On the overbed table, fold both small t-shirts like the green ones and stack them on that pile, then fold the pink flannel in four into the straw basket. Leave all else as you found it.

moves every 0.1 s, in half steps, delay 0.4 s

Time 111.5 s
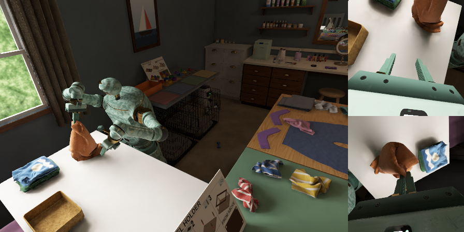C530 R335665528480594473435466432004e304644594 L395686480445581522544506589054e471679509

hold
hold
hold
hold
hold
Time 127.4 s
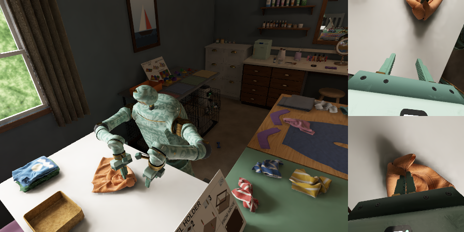C530 R423722461513597479433493426004e375682531 L466691426474595518550498587055e529671458

hold
hold
R496472506499500503500 L504500501
R489444512497502503500 L508500499
R488430514495502504500 L511500501
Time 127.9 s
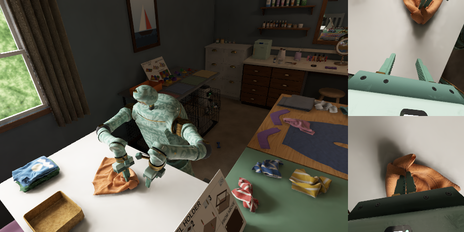C530 R424723460515597479433494426004e376683530 L466691426474595518550498587055e529672458

R488430514495502504500 L508502499
R490432514495500504500 L508502499e505488503
R488432514497500503500 L510502499e511482507
R488432516497502503500 L510500499e508482506
R490428514495502504500 L510500499e506484504
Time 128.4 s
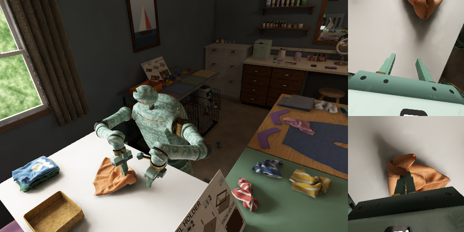C530 R422710462512596476433490427004e374675532 L468691425474595517550498587055e530672458

R493428511495498504500 L506502500e506486504
R496422506495494504500 L504502501e503484503
R499420504494492506500 L504502501
R499420504492492507500
R499422504492492507500 L504502501
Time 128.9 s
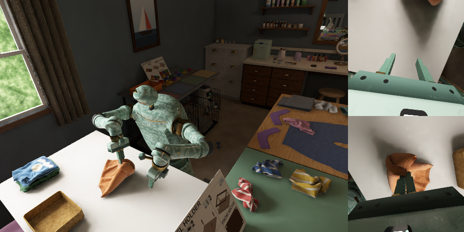C530 R419690466509595471433485428004e373662536 L470691424474595518550498586055e533668459

R499420504494492506500 L504502501e497506497
R499420504494490506500 L506502500
R499420504494490506500 L506502500
R497420505494492506500
R497420505492492507500
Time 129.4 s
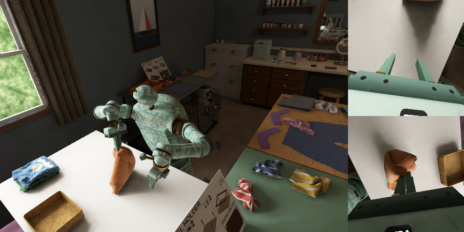C530 R418669466506594466440477424004e379650538 L471691424474595518550498586055e533668460

R499420504492492507500 L503500501
R499422504492492507500 L504502501
R499428504494494506500 L504502501500498500500e505488503
R499436503494494506500 L504502501e506488504
R501452504495484510500e596476511 Le503490503
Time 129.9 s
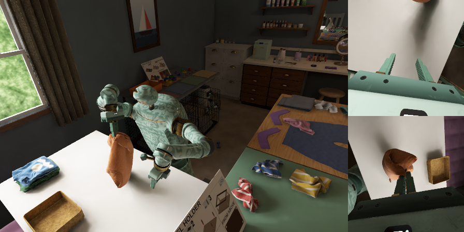C530 R418647467504592461448469421004e390639541 L471691424474595518550498586055e534669460

R500476506496460520500e568488508
R499498504497440530500e526496502 L501502502
R496504501498432534500
R499502503498430534500
R502502506498430532500
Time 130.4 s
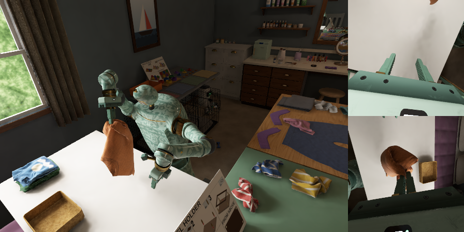C530 R418632468502590457465461415004e410632544 L473691424474595517549498587055e535667460

R501504504498430532500
R499504503500430532500
R501504504500430534500
R504502505498430534500
R499504503498430534500
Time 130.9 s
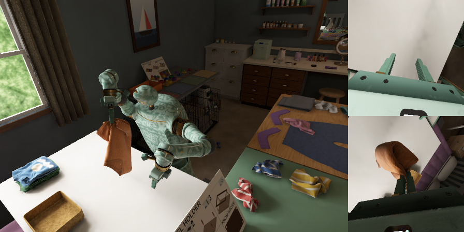C530 R417632468502590457534459416004e408633543 L472691424474595517549498587055e535667460

R497504503498430532500
R501502504498430534500
R499502504498430534500
R502504506500430534500
R501504504500430532500
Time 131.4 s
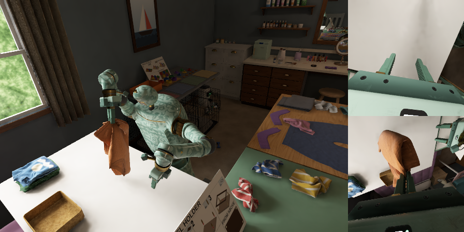C530 R417632467502590457591480463004e409633543 L472691424474595517549498587055e535667460

R501504504500430532500
R499502504498430534500
R499502504498430534500
R499504504498430534500
R501504504500440527500
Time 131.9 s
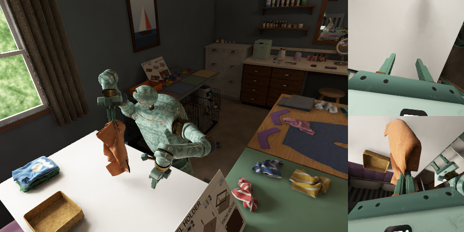C530 R417632467502590457598507519004e410633543 L472691424474595517549498587055e535667460

R499502504500466515500
hold
hold
hold
hold
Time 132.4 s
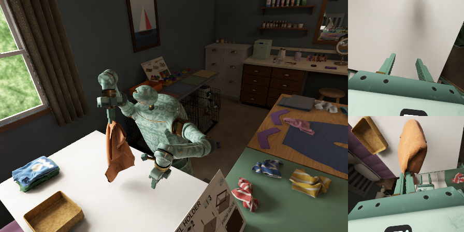C530 R417632468502590457570529565004e411633543 L472691424474595517549498587055e535667460

R501504504
Re496498501
hold
hold
hold
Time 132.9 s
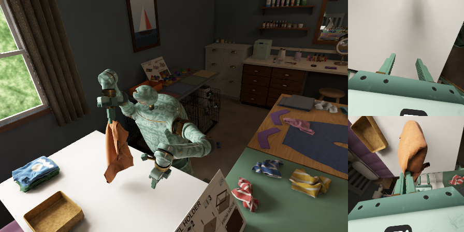C530 R417632467502590457570529565004e412633543 L472691424474595517549498587055e535667460

hold
hold
hold
hold
hold
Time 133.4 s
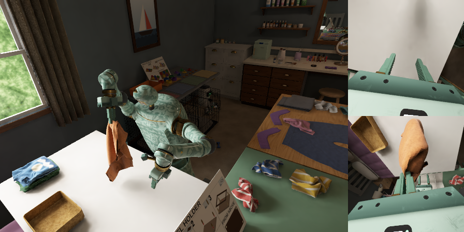C530 R417632467502590457570529565004e411633543 L472691424474595517549498587055e535667460

hold
hold
hold
hold
hold
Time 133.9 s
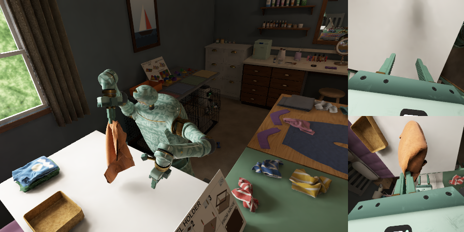C530 R417632467502590457570529565004e411633543 L472691424474595517549498587055e535667460

hold
hold
hold
hold
hold
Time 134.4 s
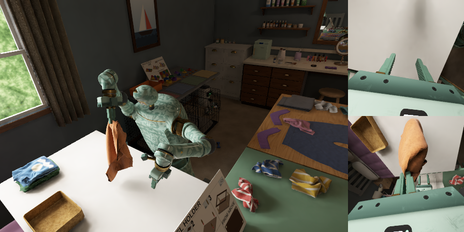C530 R417632467502590457570529565004e411633543 L472691424474595517549498587055e535667460

hold
hold
hold
hold
hold
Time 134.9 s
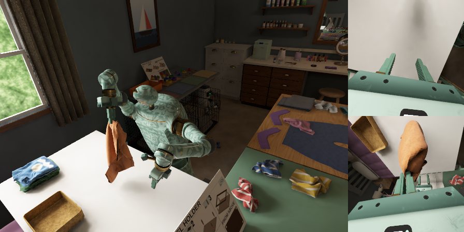C530 R417632467502590457570529565004e411633543 L472691424474595517549498587055e535667460

hold
hold
hold
hold
hold
hold
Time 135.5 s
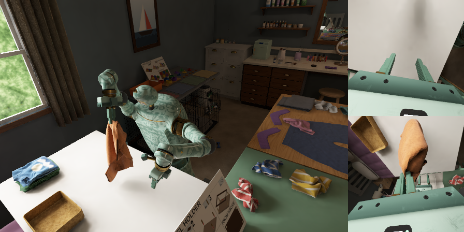C530 R417632467502590457570529565004e411633543 L472691424474595517549498587055e535667460

hold
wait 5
R490526503503498501500
R482548504505498503500
R472564503509498501500e417542478 L498502501
R472572505511498503500e431536488
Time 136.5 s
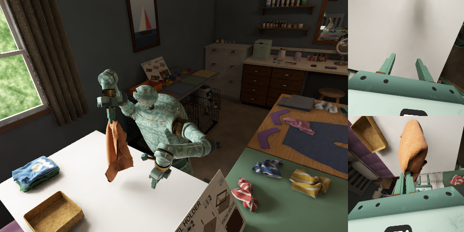C530 R417632467502590457570529565004e411633543 L472691424474595517549498587055e535667460

R471580507513496502500e430536497
R462578512511498503500
R454570521511498501500
R453562530511498501500
R453560532509498503500
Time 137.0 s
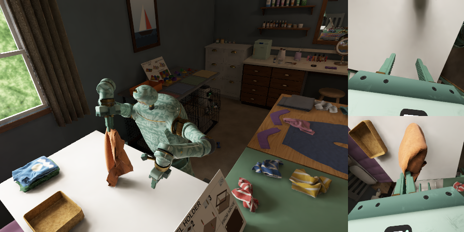C530 R411648468500593464568526569004e389644538 L472691424474595517549498587055e535667460

R455560529509500503500e441518527
R455562529509500503500
R453560530509498503500
R453560530509498503500
R455562529511500503500
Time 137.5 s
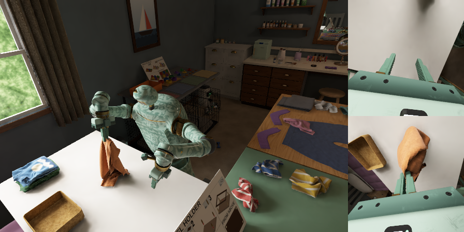C530 R399665474499596472567521571004e370654541 L472691424474595517549498587055e535667460

R455562529511500503500
R450562533509498503500
R444562535510498505500
R441564538510500505500e458524539
R441564538512500505500e462518539
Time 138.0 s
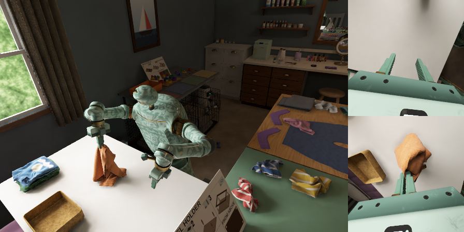C530 R385683483496598482566516574004e357663547 L472691424474595517549498587055e535667460

R441564538512500505500
R441564538510500505500
R441566538510500505500
R440564536512500505500
R446556534511500503500
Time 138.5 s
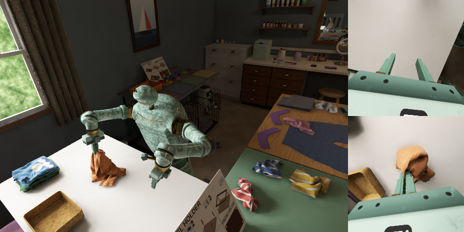C530 R369700493492599491565512575004e346672557 L472691424474595517549498587055e535667460

R452546532509502501500
R453540532509502501500
R453538530511500501500
R455540529511500501500
R457538529509500501500
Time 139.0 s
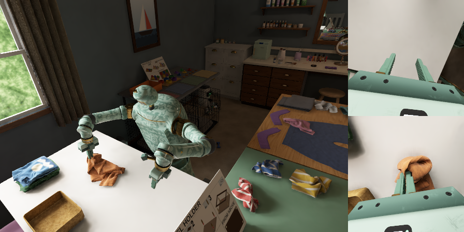C530 R356714501490599499565507576004e339682566 L472691424474595517549498587055e535667460

R473526519507500502500
R490510507
R501502502
hold
hold
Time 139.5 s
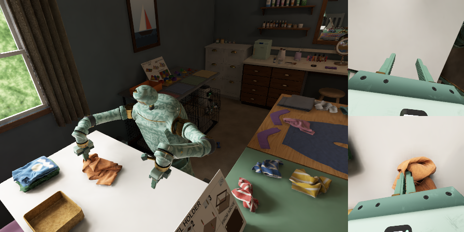C530 R345723508489599508565502576004e336687572 L472691424474595517549498587055e535667460

hold
hold
R499500503500500500511 L497502505498504501500
R497500503500500500526 L494502508498506501500
R497500503 L492504509498506501500
R497500503500502500512 L490504509498506501500
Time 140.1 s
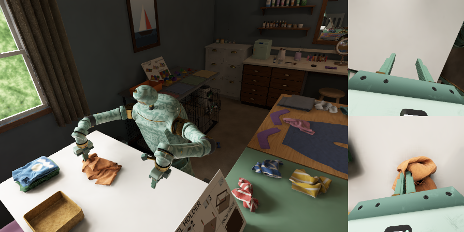C530 R345723508488599508565502576004e336687572 L472691424474595517549498587055e535667460

R497498503 L488504510498508501500
R497496505500504500513 L487504511496510501500
R496496506500504500500 L487506513496510501500
R495494504498506501500 L485506513496510499500
R494480506496514499500 L475506521494516500500
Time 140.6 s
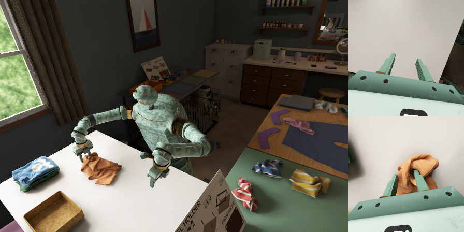C530 R344723509488599508566501575042e336686573 L470691426475595517555499584055e534668460

R492464509495522497500 L464506531492522501500
R491456511495528497500 L460508534492526501500
R491456511495528497500 L460508532492526501500
R492466513496530499500 L467506527494522500500
R495478516494532500500 L474504523494518500500
